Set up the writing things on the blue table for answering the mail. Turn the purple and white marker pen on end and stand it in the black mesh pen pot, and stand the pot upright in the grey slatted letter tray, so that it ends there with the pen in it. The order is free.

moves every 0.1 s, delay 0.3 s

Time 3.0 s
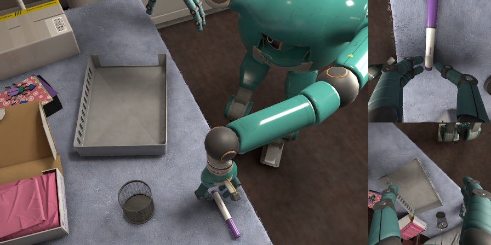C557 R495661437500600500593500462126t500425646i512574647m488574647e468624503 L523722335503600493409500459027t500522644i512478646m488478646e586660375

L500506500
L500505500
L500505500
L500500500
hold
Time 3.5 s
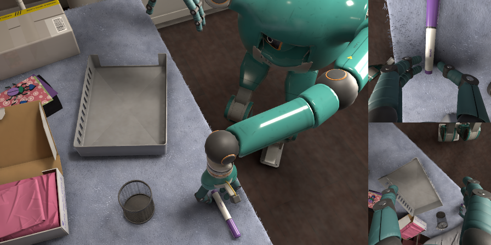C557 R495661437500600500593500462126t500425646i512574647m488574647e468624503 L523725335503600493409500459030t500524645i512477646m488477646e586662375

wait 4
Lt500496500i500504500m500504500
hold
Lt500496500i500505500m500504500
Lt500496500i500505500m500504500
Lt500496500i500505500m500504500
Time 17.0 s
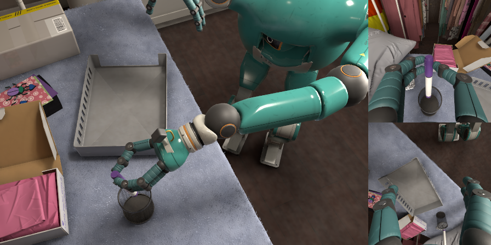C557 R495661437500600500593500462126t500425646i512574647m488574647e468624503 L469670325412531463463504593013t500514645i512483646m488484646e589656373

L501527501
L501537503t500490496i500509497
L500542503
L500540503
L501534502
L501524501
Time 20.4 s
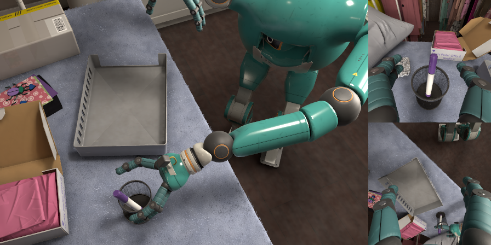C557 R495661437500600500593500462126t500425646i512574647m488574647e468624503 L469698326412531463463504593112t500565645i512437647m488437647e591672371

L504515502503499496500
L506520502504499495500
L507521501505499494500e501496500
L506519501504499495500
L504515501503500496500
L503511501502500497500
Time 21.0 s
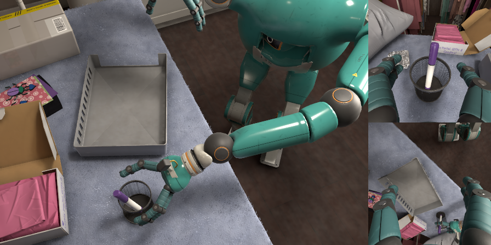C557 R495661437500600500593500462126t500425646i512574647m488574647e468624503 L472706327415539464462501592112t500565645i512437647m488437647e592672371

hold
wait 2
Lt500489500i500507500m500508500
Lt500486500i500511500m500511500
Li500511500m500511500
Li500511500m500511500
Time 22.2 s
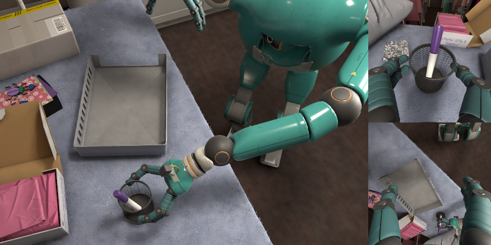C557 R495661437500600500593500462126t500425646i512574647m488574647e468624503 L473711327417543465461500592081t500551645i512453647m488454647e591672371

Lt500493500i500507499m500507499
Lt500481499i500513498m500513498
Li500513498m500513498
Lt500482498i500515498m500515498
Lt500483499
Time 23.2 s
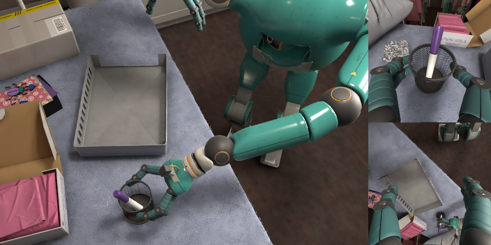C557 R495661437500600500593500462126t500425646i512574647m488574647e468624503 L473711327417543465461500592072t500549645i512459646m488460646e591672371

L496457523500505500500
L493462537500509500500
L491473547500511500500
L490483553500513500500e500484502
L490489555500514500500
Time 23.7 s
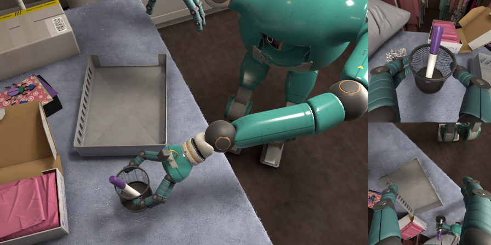C557 R495661437501600500593500462126t500425646i512574647m488574647e468624503 L472694335415543469466500594072t500549645i512459646m488460646e594661370

L490493556500513500500
L489496557501513500500
L489501557500514500500
L489504557500513500500
L489507556500512500500
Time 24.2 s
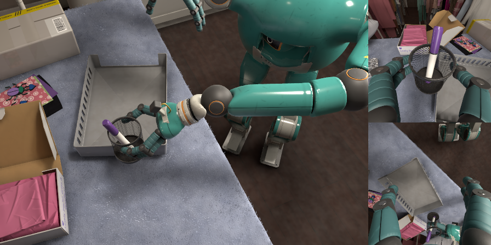C557 R495661437501600500593500462126t500425646i512574647m488574647e468624503 L466687365410543490489500599072t500549645i512459646m488460646e592656372

L489511555501512500500
L490519551501511500500
L491526545500509500500
L494528531500506500500
L497527517
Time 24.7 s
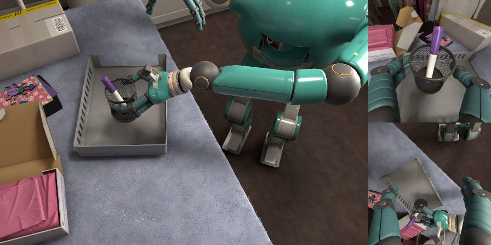C557 R495661437500600500593500462126t500425646i512574647m488574647e468624503 L459693399411544514515499599072t500549645i512459646m488460646e584660377

L499521507e496511503
L500515503e497507502
L500511501e498507501
L500509501e500507500
L500504500e500504500
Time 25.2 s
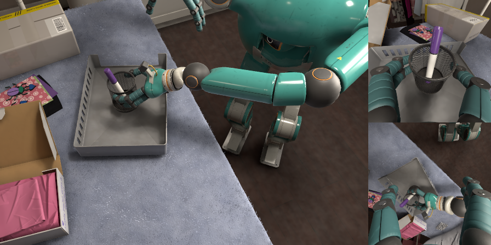C557 R495661437500600500593500462126t500425646i512574647m488574647e468624503 L457705409412544519520499598072t500549645i512459646m488460646e580667380

Le500501500
hold
hold
L500501500
L500502500
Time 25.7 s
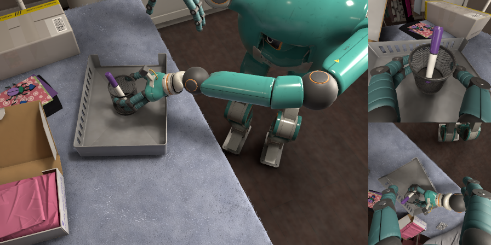C557 R495661437500600500593500462126t500425646i512574647m488574647e468624503 L457708409412544519520499598072t500549645i512459646m488460646e579669381

L500504500
L500505499
L500506499
L500506500
L500500500
L500499500
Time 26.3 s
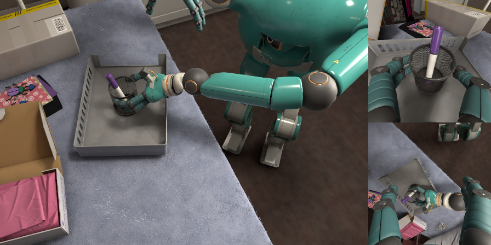C557 R495661437501600500593500462126t500425646i512574647m488574647e468624503 L457710409412544519520499598072t500549645i512459646m488460646e579671381

hold
hold
hold
hold
Lt500486500i500512499m500512499
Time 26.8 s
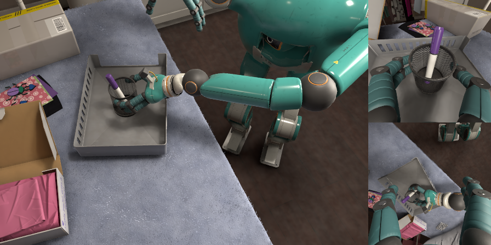C557 R495661437501600500593500462126t500425646i512574647m488574647e468624503 L457710409412544519520500598072t500549645i512459646m488460646e579670381

Lt500495500i500505500m500504500
Lt500501500i500499500m500499500
Lt500502500i500498500m500498500
Lt500503500i500497500m500497500
Lt500504500i500496500m500496500
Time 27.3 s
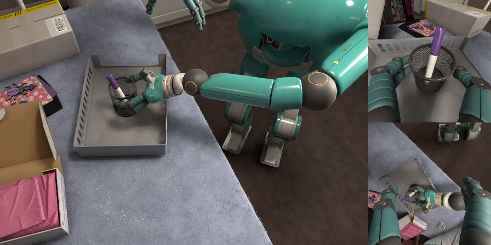C557 R495661437500600500593500462126t500425646i512574647m488574647e468624503 L457710409412544519520500598074t500550645i512459647m488459647e579670381

Lt500510500i500487500m500486500
Lt500515500i500479500m500479500
Lt500514500i500481500m500481500
Lt500507500i500487500m500487500
Lt500503500
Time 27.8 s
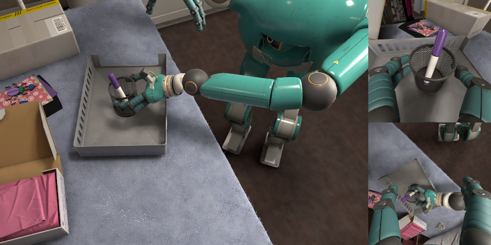C557 R495661437500600500593500462126t500425646i512574647m488574647e468624503 L457710409412544519520499598091t500558646i512450647m488450647e579670381

hold
hold
hold
hold
Lt500499500
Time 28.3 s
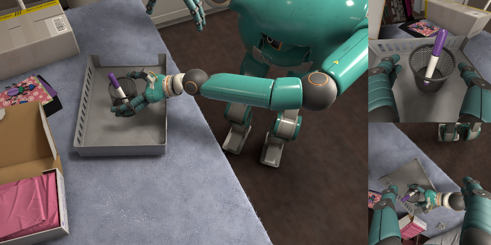C557 R495661437500600500593500462126t500425646i512574647m488574647e468624503 L457710409412544519520499598119t500568646i512433647m488433647e579670381

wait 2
L503490500
L507479499
L510469498
L513463498
L514461498500500500500
L514463497
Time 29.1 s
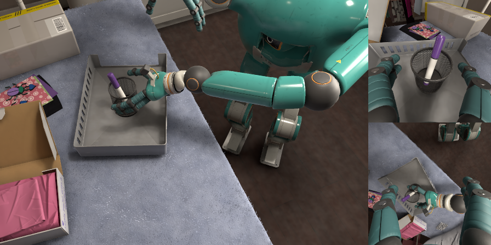C557 R495661437501600500593500462126t500425646i512574647m488574647e468624503 L459704409412544518520499598118t500568645i512433647m488433647e582665378

L512469498
L510477498
L506487499
Le502494500
hold
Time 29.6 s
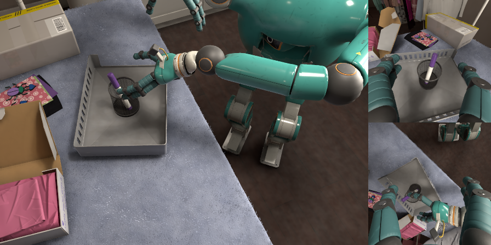C557 R495661437501600500593500462126t500425646i512574647m488574647e468624503 L466683407412543518520500598118t500568645i512433647m488433647e589654374

hold
hold
hold
hold
hold
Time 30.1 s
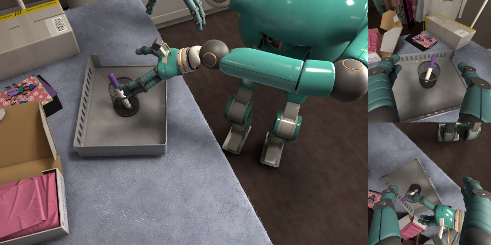C557 R495661437500600500593500462126t500425646i512574647m488574647e468623503 L467682407412544518520500598118t500568645i512433647m488433647e589653374

hold
hold
hold
hold
hold
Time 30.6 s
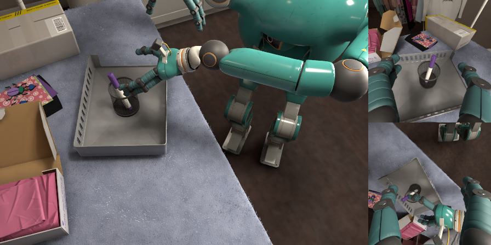C557 R495661437501600500593500462126t500425646i512574647m488574647e468623504 L467682407412544518520500598118t500568645i512433647m488433647e589653374

hold
hold
hold
hold
hold
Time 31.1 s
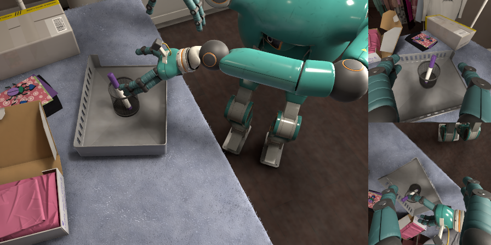C557 R495661437500600500593500462126t500425646i512574647m488574647e468623504 L467682407412544518520500598118t500568645i512433647m488433647e589653374

done
